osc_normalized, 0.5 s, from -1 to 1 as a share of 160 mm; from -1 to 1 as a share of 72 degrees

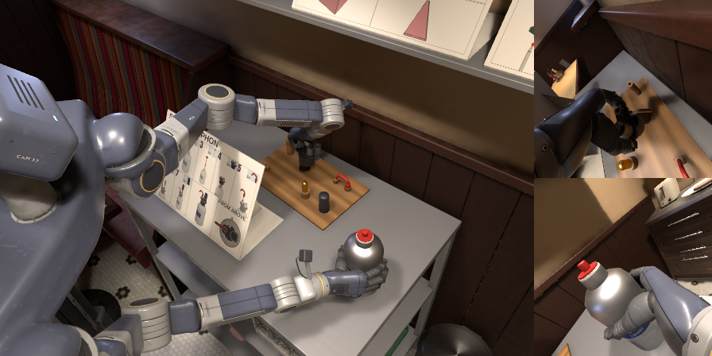R 551 202 973, 50 81 -30, 85 -52 2, 90, tips 16 -10 123, 22 95 125, 5 95 126, -12 95 122, -27 90 109. L 441 602 984, 0 0 -100, 66 -75 0, 68, tips 15 -7 124, 24 -90 126, 6 -90 125, -10 -41 57, -22 -41 52. Base. Camera 401 -404 1902, -7 70 -71, 99 -1 -11

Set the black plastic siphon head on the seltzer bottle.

[0.000, 0.000, 0.000, 0.000, 0.000, 0.000, -0.56, 0.000, 0.000, 0.000, 0.000, 0.000, 0.000, 0.000, 0.000, 0.000, 0.000, 0.000, 0.000, 0.000, 0.000, 0.000, 0.173, -0.652, 0.310, -0.003, -0.002, -0.024, -0.11, 0.000, 0.000, 0.000, 0.000, 0.000, 0.000, 0.000, 0.000, 0.000, -0.006, -0.007, -0.006, -0.001, -0.003, -0.006, 0.000, 0.000, 0.000]
